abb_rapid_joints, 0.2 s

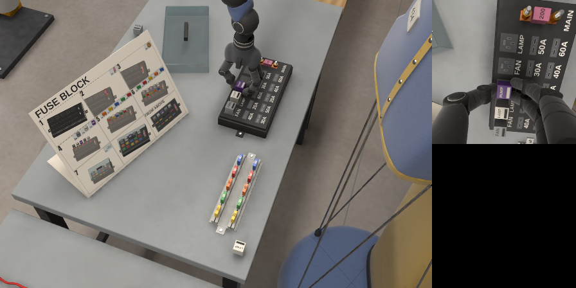R joints 83 58 -123 125 -59 -24 -16, 490 -341 68, 1 0 -100, -97 23 -1, 22, tips 0 -23 176, 15 22 178, -15 21 178. Torso joints 941. Base. Camera 462 737 1251, 6 -58 -81, -99 -10 0
MoveAbsJ [83.2,58.5,-122.6,124.6,-58.8,-24.5,-16.5], vmax, fine, tool0;
g_MoveTo 21.9;
Set_thumb [0.0,-22.7,176.0];
Set_index [15.2,22.0,177.7];
Set_middle [-15.2,21.5,177.7];
Set_torso [941.2];
Set_base [0.0,0.0,0.0];

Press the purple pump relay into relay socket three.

MoveAbsJ [83.0,58.5,-122.5,124.5,-58.7,-24.4,-16.7], vmax, fine, tool0;
g_MoveTo 25.2;
Set_thumb [0.0,-24.6,176.2];
Set_index [15.2,24.8,177.8];
Set_middle [-15.2,24.3,177.8];
Set_base [0.0,-0.1,0.0];
